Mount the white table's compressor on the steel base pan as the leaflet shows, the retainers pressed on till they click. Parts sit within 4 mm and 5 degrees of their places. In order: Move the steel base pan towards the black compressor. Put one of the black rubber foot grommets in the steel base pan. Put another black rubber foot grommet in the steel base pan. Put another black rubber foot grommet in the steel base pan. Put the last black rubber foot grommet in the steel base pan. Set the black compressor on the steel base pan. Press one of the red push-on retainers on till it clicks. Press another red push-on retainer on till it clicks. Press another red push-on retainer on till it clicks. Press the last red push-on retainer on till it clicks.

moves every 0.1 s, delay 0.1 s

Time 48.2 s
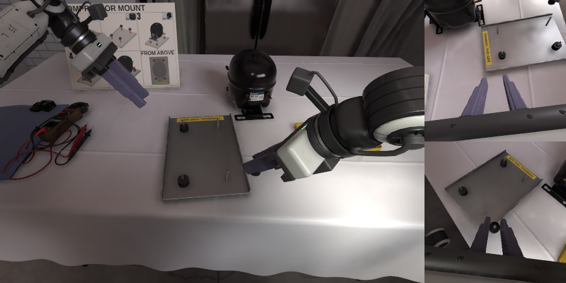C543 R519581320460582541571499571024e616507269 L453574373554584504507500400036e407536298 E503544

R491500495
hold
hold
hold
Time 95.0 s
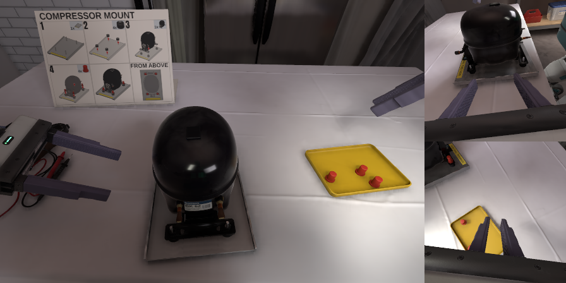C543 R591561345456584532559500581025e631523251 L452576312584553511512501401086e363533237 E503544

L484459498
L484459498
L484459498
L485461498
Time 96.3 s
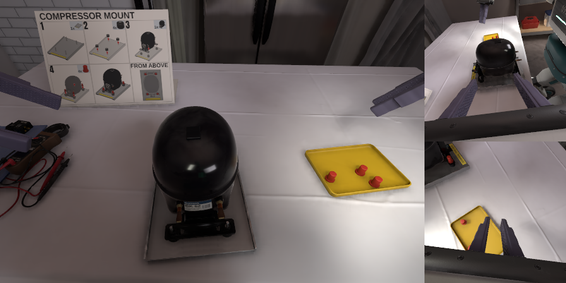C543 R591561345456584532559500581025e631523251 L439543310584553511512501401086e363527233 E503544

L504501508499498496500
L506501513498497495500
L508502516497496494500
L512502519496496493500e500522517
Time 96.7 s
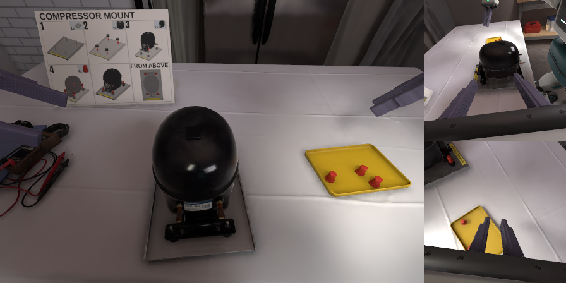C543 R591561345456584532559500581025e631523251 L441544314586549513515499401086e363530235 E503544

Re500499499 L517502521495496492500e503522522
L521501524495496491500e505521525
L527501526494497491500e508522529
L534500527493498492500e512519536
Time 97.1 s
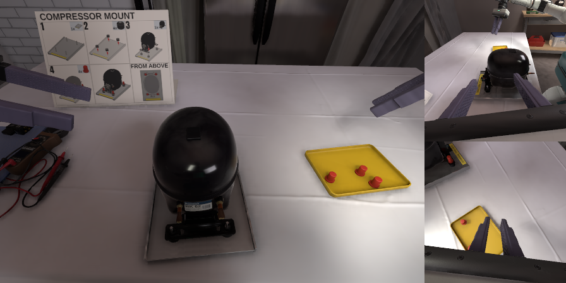C543 R591561345457584532559500581025e631523251 L448545323591539514520490403086e364540244 E503544

L541499527493498492500e515518537
L548498525493499493500e519514540
L555496523492501495500e524508545
L562494520492501496500e528504546
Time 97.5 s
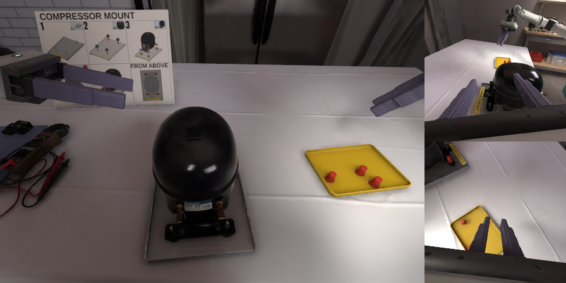C543 R591561345457584532559500581025e631523251 L465545334595529512519476405086e371548261 E503544

L569494515493502498500e533500546
L574493509494503500500e537493545
L577493503495503502500e540483543
L578494498496502505500e543478539
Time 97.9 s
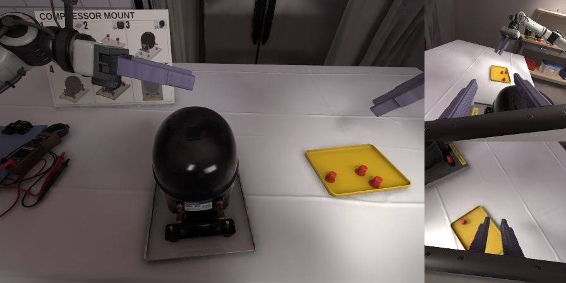C543 R591561345457584532559500581025e631523251 L495542341596528504514465407086e386547282 E503544

L577496492498502506500e546473535
L575498487500502507500e548469530
L571501484501501509500e550466524
L566504481503501510500e549464517
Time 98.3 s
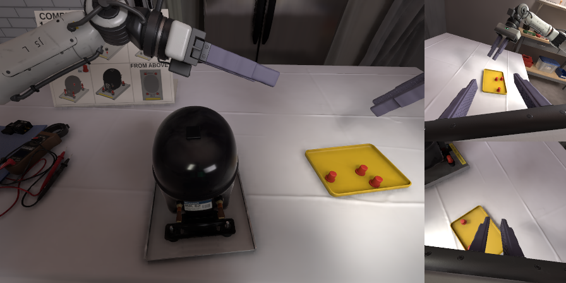C543 R591561345457584532559500581025e631523251 L529540338593536498513463408086e406536298 E503544

L560507480505500510500e546463510
L554510482507499509500e546464505
L548510483508499509500e545464500
L541512485508499509500e541466495
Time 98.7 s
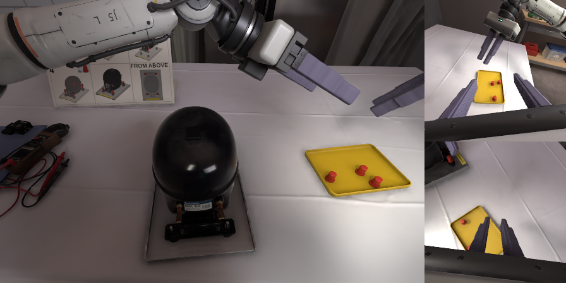C543 R591561345456584532559500581025e631523251 L556543329587550501517471406086e428520303 E503544

L534512487509499508500e537470492
L528512489509499507500e533476491
L524511492508499506500e529478489
L519509494507499505500
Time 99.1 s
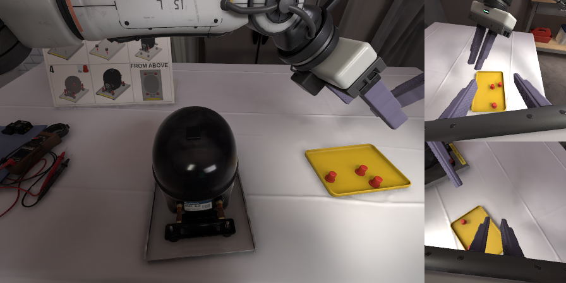C543 R591561345457584532559500581025e631523251 L572548324579560509521486403086e445507301 E503544

L515508496507499504500
L511506497506499503500
L508505498504499502500
L505502499
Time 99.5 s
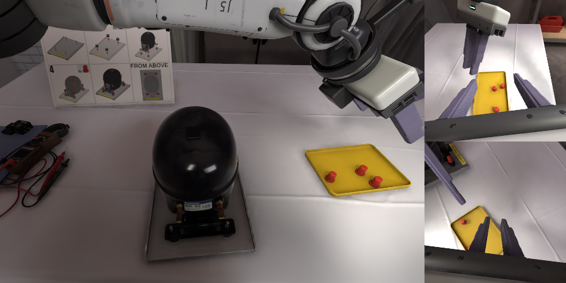C543 R591561345456584532559500581025e631523251 L579552321575564516523498403086e455501297 E503544

L502501499501500500500
L500500500
hold
hold
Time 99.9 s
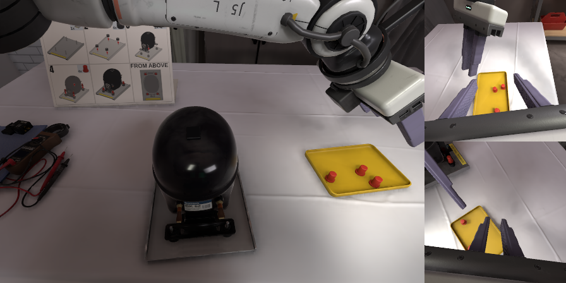C543 R590561345456584532559500581025e631523251 L580553321575564518523500403086e457500296 E503544

L504513503500500500460e506503500
L508527506500500500460
L512538508500500500460
L514543509
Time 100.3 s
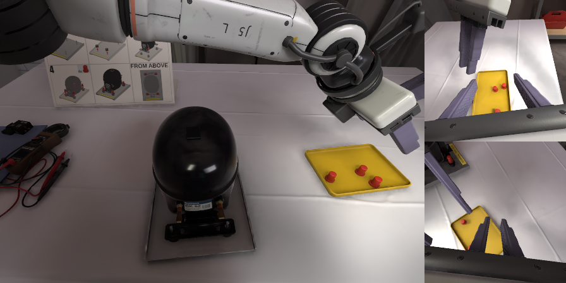C543 R591561345456584532559500581025e631523251 L583561323575564518523500403086e459502296 E503544

L514546510
L514544510500500500461
L511537508
L508527506
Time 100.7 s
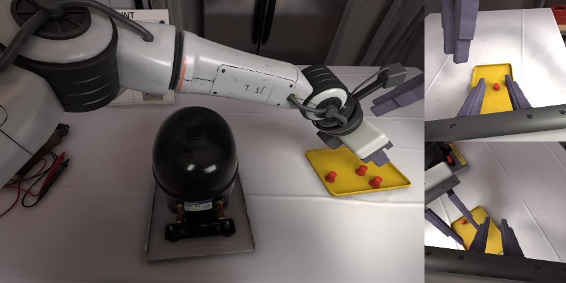C543 R591561345457584532559500581025e631523251 L589580327575564517523499403046e467515298 E503544

L504514504
hold
L500500500
hold
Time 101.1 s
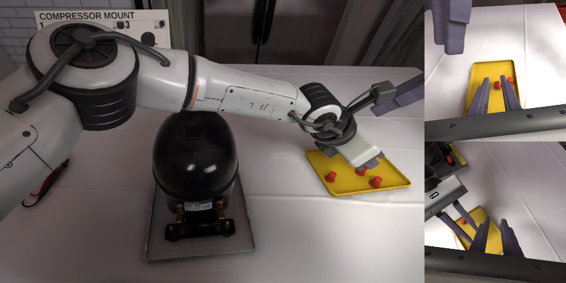C543 R591561345456584532559500581025e631523251 L590585328575564517523500403025e470521299 E503544

hold
hold
Le498503501
Le497512504
L500500500e494521506
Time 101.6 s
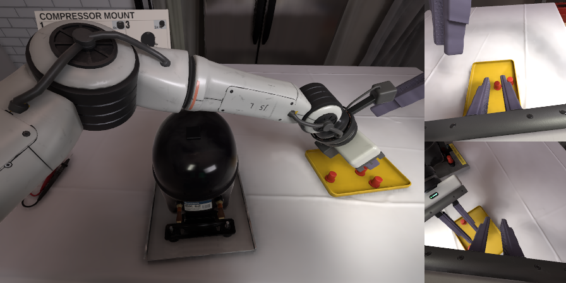C543 R591561345456584532559500581025e631523251 L590585328575564518523500403025e470521299 E503544

Le494526506
Le494525504
Re500504501 Le496527502
Re500497499 L501502500e498528501
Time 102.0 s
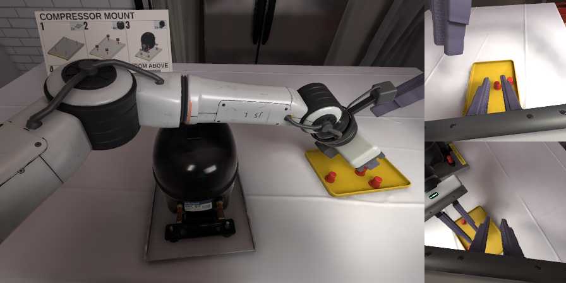C543 R591561345457584532559500581025e631523251 L590585328575564518523500403025e467531301 E503544

L503509500e501523498
L506518499
L500500500
hold
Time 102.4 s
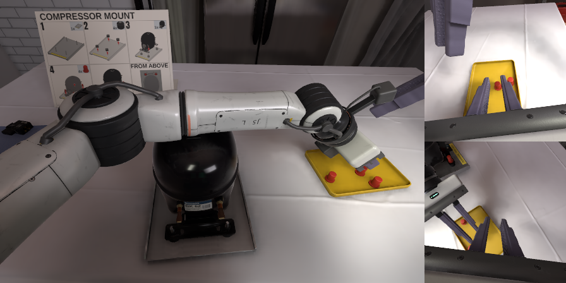C543 R590562345456584532559500581025e631522251 L591586329575564518523500403025e467538301 E503544

hold
hold
hold
L495486499
L490471498
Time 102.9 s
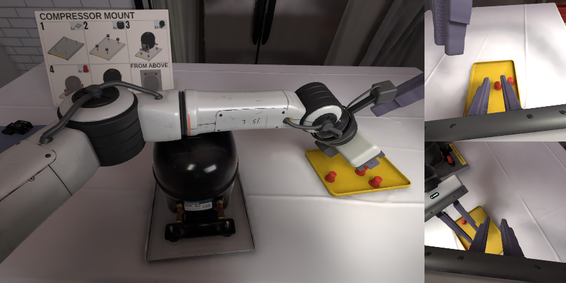C543 R591561345456584532559500581025e631522251 L591585329575564518523500403025e467538301 E503544

L486462497
L484460497
L480459500
R500502499500501500500 L475460503500500501500
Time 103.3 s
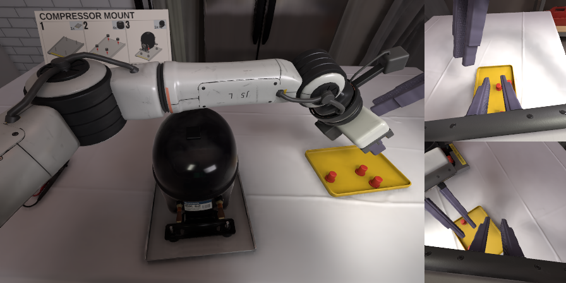C543 R590561345456584532559500581025e631522251 L585570328575564518523500403025e460529303 E503544

R501508494500505500500 L468464507
R502515489500509500500 L462468511500500501500
R503521483501513501500 L458470514499500502500
R503525480501516501500 L457470515
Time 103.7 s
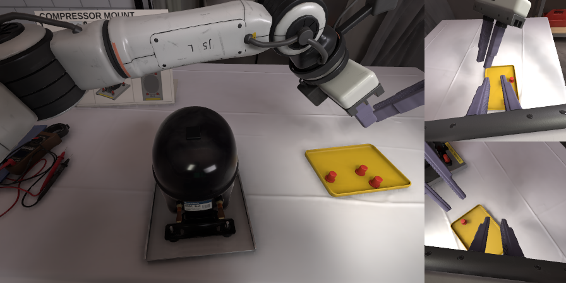C543 R591565342459584535565500576025e633524247 L571554331574565518524501403025e448522304 E503544

R503526478501518501500 L457472515499500502500
R503527478501518501500 L456474516
R503527479501517501500 L454478516
R503525480501516501500 L452482517500501501500
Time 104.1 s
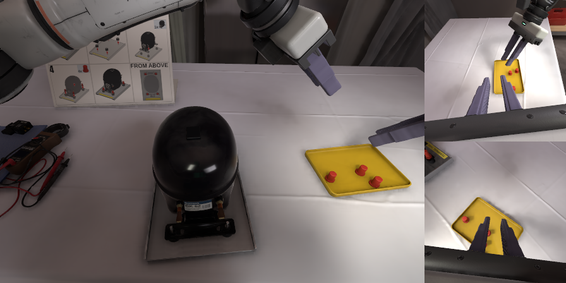C543 R592576333469583546582500557025e637531231 L552542337572567518524500403025e434518304 E503544

R502521482500513501500 L450488517
R502516486500510501500 L449494517499501501500
R501509493500506501500 L449500517499502501500
L449504517500502501500
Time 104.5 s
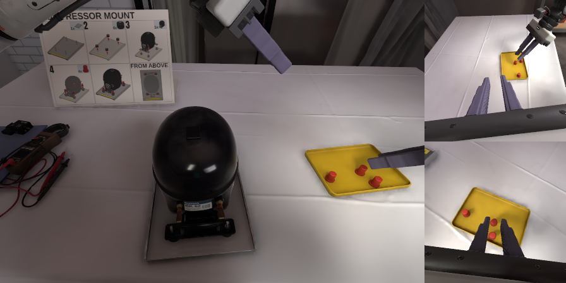C543 R593585326478582553592500539025e638534221 L530536344572567517523500403025e419519302 E503544

L449507517500502500500
L449509516500502500500
L451513517500502500500
L453518518500503499500
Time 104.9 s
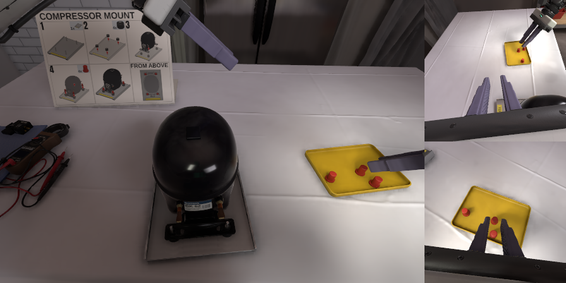C543 R593586325478582553593501537025e638535220 L507538352573567515519500402025e407525298 E503544

L456526518
L460531519500502499500
L466536519500503499500
L470541518500503499500
